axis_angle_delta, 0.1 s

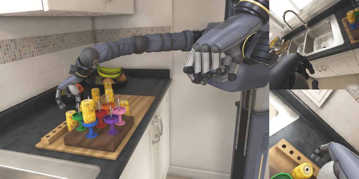R 745 -62 124, 0 0 -100, 88 -47 0, 51, tips 15 13 124, 24 80 125, 7 80 125, -10 40 66, -21 39 60. L 441 441 307, 0 0 -100, -99 17 0, 6, tips 17 -32 106, 18 -63 108, 7 -43 74, -10 -40 66, -22 -39 60. Base. Camera 684 791 437, -23 -92 -31, -96 26 -6

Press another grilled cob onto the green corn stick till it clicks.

right position: 0.0 0.0 0.0; rotation: 0.30 -0.82 -0.48 0.1; thumb: 0.0 0.0 0.0; index: 0.0 0.1 0.0; middle: 0.0 0.0 0.0; ring: 0.0 0.0 0.0; little: 0.0 0.0 0.0
left position: 0.0 0.0 0.0; gripper: 0.6; thumb: 0.0 0.0 0.0; index: 0.0 0.0 0.0; middle: 0.0 0.0 0.0; ring: 0.0 0.0 0.0; little: 0.0 0.0 -0.1
base: 0.0 0.0 0.0
